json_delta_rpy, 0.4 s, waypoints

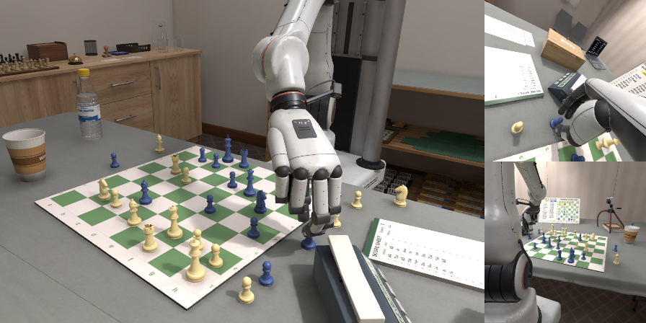R 555 285 57, 0 0 -100, 57 82 0, 22, tips 21 45 176, 34 88 178, 9 89 178, -14 57 92, -30 55 81. Base. Camera 1100 576 415, -71 -59 -38, -64 77 2

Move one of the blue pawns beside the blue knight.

{"arm": {"position": {"x": 31.3, "y": -64.5, "z": 20.1}, "rotation": {"roll": 0.0, "pitch": 0.3, "yaw": -3.7}, "thumb": {"thumb_x": 0.0, "thumb_y": 0.2, "thumb_z": 0.0}, "index": {"index_x": -0.1, "index_y": -0.2, "index_z": 0.0}, "middle": {"middle_x": 0.0, "middle_y": 0.5, "middle_z": 0.1}, "ring": {"ring_x": 0.0, "ring_y": 0.3, "ring_z": 2.1}, "little": {"little_x": 0.3, "little_y": 1.0, "little_z": 3.0}}, "base": {"forward": 0.1, "left": 0.0, "turn_left": 0.0}}
